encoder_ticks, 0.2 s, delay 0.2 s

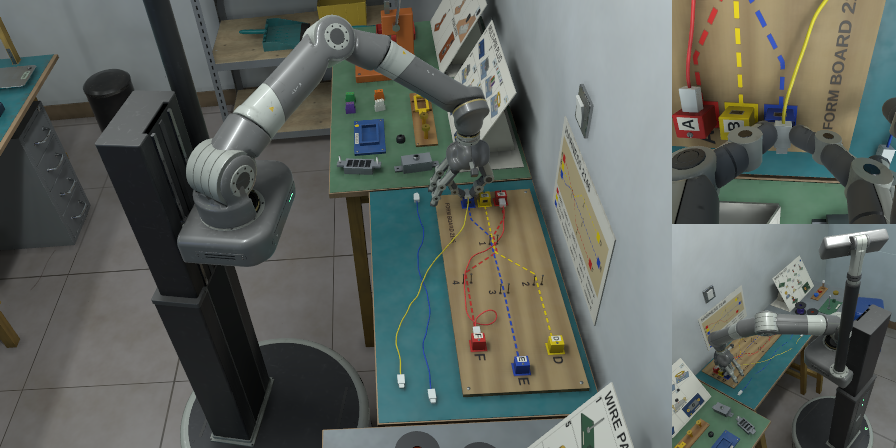R joints -64 66 -40 80 -115 -60 15, 558 404 868, 1 0 -100, -98 -19 -1, 10, tips 0 -18 175, 30 94 176, 0 15 177, -30 95 177. Torso joints 853. Base. Camera 622 -1048 2130, -22 70 -68, 97 20 -11
1320,2798,1594,2962,734,1369,2221,10,0,-18,175,30,94,176,0,15,177,-30,95,177,853,0,0,2048

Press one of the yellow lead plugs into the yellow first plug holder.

1324,2808,1598,2954,735,1365,2224,0,0,-16,174,30,102,173,0,13,176,-30,102,173,853,0,0,2048
